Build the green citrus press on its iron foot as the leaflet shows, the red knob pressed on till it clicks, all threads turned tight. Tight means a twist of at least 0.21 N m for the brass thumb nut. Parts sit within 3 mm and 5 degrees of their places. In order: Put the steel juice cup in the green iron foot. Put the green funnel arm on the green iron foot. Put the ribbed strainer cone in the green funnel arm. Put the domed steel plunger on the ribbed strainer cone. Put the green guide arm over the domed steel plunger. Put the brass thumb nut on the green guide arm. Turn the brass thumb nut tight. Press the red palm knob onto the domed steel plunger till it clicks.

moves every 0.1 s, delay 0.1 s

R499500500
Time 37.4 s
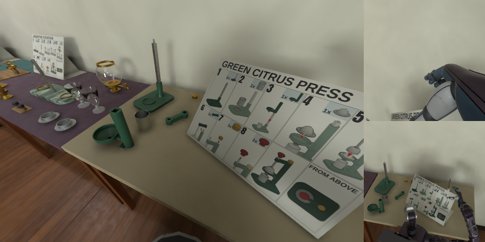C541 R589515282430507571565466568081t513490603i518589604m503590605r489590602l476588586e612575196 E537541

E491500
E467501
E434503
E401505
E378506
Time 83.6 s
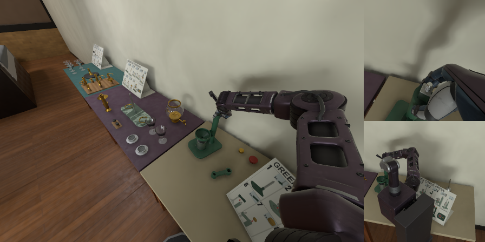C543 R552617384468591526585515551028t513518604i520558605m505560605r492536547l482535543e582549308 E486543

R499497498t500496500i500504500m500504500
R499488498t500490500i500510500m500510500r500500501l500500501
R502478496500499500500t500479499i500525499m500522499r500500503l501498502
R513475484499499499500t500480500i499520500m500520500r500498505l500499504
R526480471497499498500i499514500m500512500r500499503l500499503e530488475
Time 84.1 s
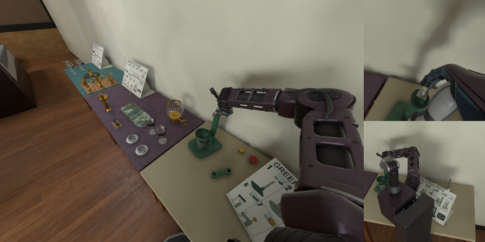C543 R553611383468591525584515551062t513502605i521576605m505577605r492536549l482534544e583547307 E486543

R537491461496498497500t500496500r500498503
R544502456495497496500i500501500r500499503l500500501
R547512455493497494500r500499503l500500501
R547516457492497494500l500500501
R546519459492497493500r500500501l500500501
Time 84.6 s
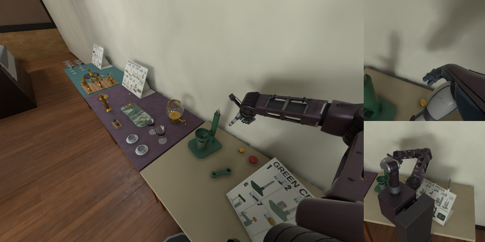C543 R574611363474595516583514553077t513495605i520584605m505584605r492534554l482533547e601547291 E486543

R547521460491497493500r500500501l500500501
R547522461491496492500l501500502
R548523462491496492500
R548525464491496492500
R548526465491496492500e510510470
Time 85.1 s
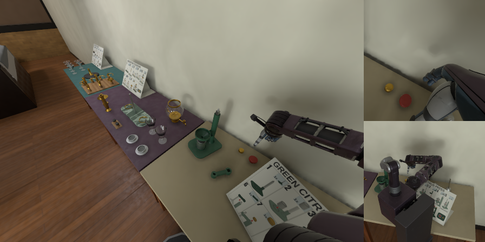C543 R599622342486599500581512557077t513495605i520584605m505584605r492533555l482533550e612556271 E486543

R547527466492496492500e508506475
R547527467492497491500e505502479
R548529468492497491500e504500484
R548531469493497492500e502499491
R548533470493497493500e501497498
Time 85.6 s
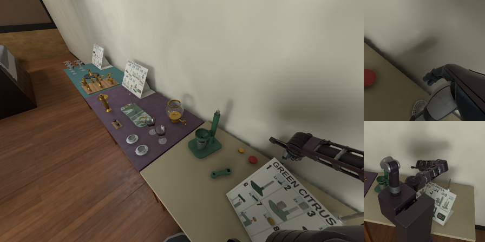C543 R625637325501599485579509561077t513495605i520584605m505584605r492533556l482533550e616560258 E486543

R546534472494497493500e499498506
R542534475495497494500e498500515
R538535479496498495500
R527532485497499497500
R517527491498499498500
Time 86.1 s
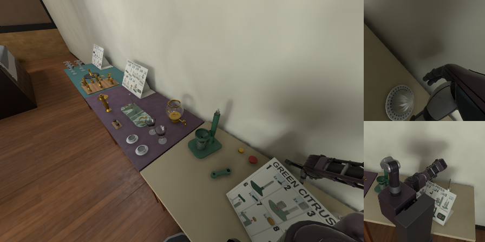C543 R647656312511596475577508564077t513495605i520584605m505584605r492533556l482533550e615560262 E486543

R507516496
R501506499500500499500
hold
hold
hold
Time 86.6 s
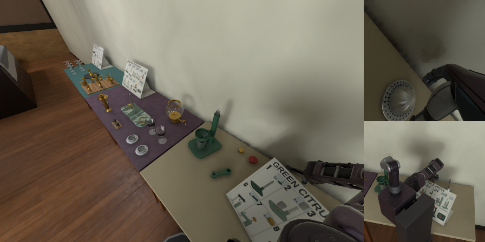C543 R651662310512596474576507564077t513495605i520584605m505584605r492533556l482533550e612563269 E486543

hold
hold
R499499502
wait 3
R498506499t500505500i500495500m500495500
R498512499
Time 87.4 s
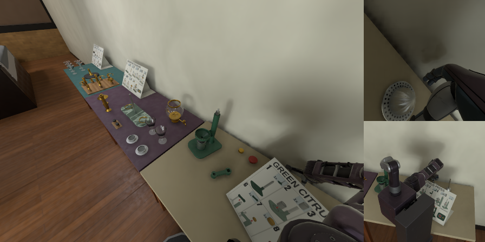C543 R651661311512596474576507564077t513495605i520584605m505584605r492533556l482533550e612563269 E486543

R498517499i500495500m500495500
R498519499t500503500i500495500m500495500e493517510
R499517499t500504500i500495500m500495500
R499514498500500499500t500504500i500495500m500495500
R499509501t500504500i500495500m500495500
